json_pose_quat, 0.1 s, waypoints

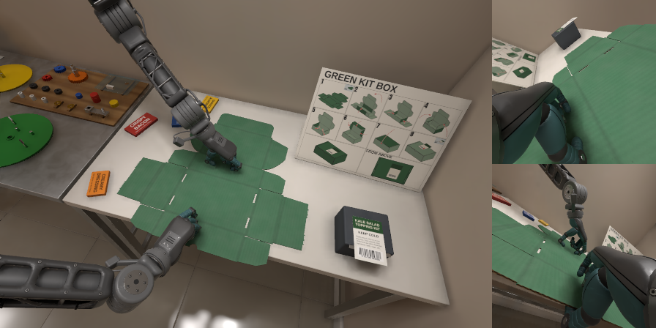R 441 -90 798, 12 46 -88, 21 85 47, 30, tips 16 15 107, 16 78 108, 6 43 74, -10 40 66. L 469 140 800, 0 0 -100, -100 3 0, 30, tips 15 -15 107, 16 -78 108, 6 -43 74, -10 -40 66. Base. Camera 617 -319 1455, -10 60 -79, 97 24 7
{"right": {"position": [0.441, -0.090, 0.798], "rotation": [0.031, 0.119, 0.962, 0.243], "gripper": 0.030, "thumb": [0.016, 0.015, 0.107], "index": [0.016, 0.078, 0.108], "middle": [0.006, 0.043, 0.074], "ring": [-0.010, 0.040, 0.066]}, "left": {"position": [0.469, 0.140, 0.800], "rotation": [0.001, 0.695, -0.719, 0.002], "gripper": 0.030, "thumb": [0.015, -0.015, 0.107], "index": [0.016, -0.078, 0.108], "middle": [0.006, -0.043, 0.074], "ring": [-0.010, -0.040, 0.066]}, "base": [0.000, 0.000, 0.000]}

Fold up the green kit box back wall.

{"right": {"position": [0.442, -0.089, 0.837], "rotation": [0.026, 0.120, 0.976, 0.180], "thumb": [0.016, 0.016, 0.107], "index": [0.015, 0.079, 0.108], "middle": [0.006, 0.044, 0.074]}, "left": {"position": [0.468, 0.140, 0.791], "rotation": [-0.003, 0.701, -0.713, 0.001], "gripper": 0.031, "thumb": [0.016, -0.016, 0.107], "index": [0.016, -0.079, 0.109], "middle": [0.006, -0.043, 0.073], "ring": [-0.009, -0.040, 0.066]}}
